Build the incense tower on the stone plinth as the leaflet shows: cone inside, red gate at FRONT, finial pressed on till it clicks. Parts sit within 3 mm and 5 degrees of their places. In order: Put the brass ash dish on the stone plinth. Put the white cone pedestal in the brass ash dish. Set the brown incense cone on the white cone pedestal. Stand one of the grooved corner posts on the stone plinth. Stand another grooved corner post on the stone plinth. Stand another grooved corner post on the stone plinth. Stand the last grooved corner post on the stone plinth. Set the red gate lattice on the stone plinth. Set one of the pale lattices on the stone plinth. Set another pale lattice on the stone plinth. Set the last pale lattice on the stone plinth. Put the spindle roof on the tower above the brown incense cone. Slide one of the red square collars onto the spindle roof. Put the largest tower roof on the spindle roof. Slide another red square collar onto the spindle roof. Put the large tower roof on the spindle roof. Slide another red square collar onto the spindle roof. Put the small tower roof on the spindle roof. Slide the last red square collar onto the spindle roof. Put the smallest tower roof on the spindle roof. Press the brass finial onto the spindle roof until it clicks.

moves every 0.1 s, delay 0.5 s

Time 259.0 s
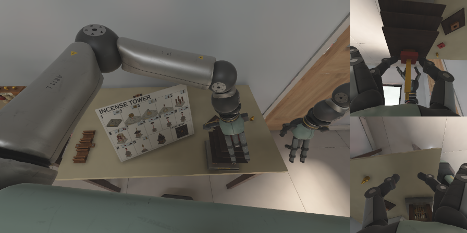C555 R629655319500600499497499400039t500471645i523603629m500528647r477603629e638545256 L557626313541591499503500600046t500533645i523399631m500469647r477400632e456543325

R467492541499514500500 L478479503500500502500
R462497548499516500500t500499500 L465495510500500506500e481487501
R460497549500517500500 L454510516500500509500e478492501
R456497544500518500500 L448519517500500510500e476498501
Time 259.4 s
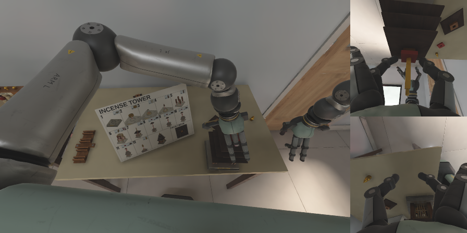C555 R628652321500600499495499400043t500469645i523603629m500529647r477603629e637545256 L555624313541591499503500600046t500533645i523399631m500469647r477400631e454542325

R452496538500518500500 L448519516500500510500
R447495529500518500500 L448518516500500511500
R441496519500517500500 L448519517501500511500
R439495513500517500500 L448519517501500511500
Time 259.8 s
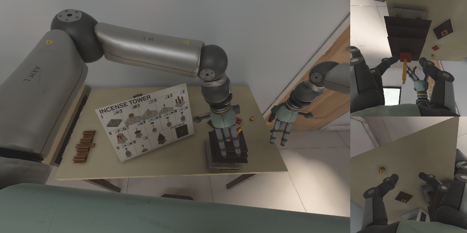C555 R615650339499600498475498403045t500468645i523603629m500531647r477603629e630544272 L544619316536593500503499600046t500533645i523399631m500469647r477400631e447536325

R439496510500517500500e468504525 L448519517500500510500
R440505508500516500500e465507524 L450518517500499510500
R447517506500514500500 L455517514500499509500e490499498
R466534503500510500500 L465513511500500507500e492500499
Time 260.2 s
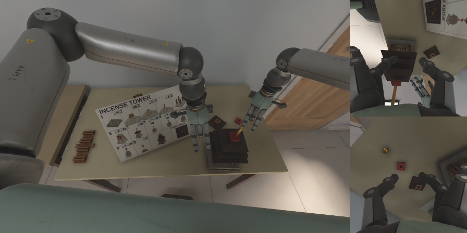C555 R594649354499600498449497414045t500468645i523603629m500531647r477603629e616546290 L521628324521598500503500600046t500533645i523399631m500469647r477400631e437536325

R486545501 L477507507501500505500e496502500
R498543499 L489504502e500502500
R501528499
R501514498 L500499499500500501500
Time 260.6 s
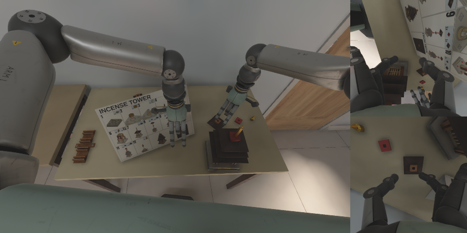C555 R568649359499600498430498429045t500468645i523603629m500531647r477603629e603547300 L499636332506600500502500600046t500533645i523399631m500469647r477400631e428536325

R500502499501500500500
R499499499
hold
hold
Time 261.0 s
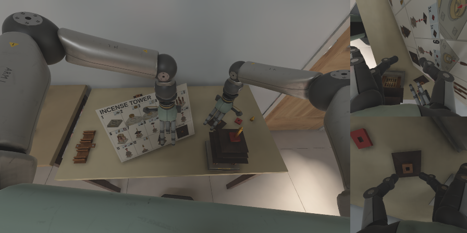C555 R562667360499600497425497433045t500468645i523603629m500531647r477603629e593558304 L491640334500600501503499600046t500533645i523399631m500469647r477400631e425537324

hold
hold
R501499498 L501499498
hold
hold
